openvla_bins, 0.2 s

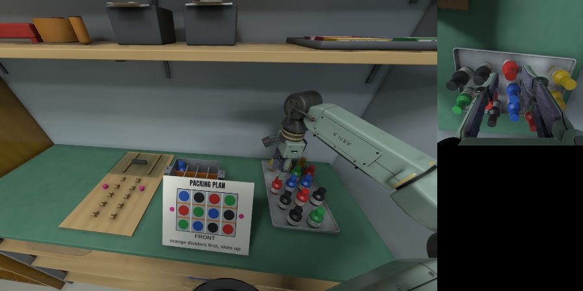R 221 90 551, 0 80 60, 2 -60 80, 38. Base. Camera 527, 0 -80 -60

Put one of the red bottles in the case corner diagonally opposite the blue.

133 129 129 127 126 127 81 128 128 128
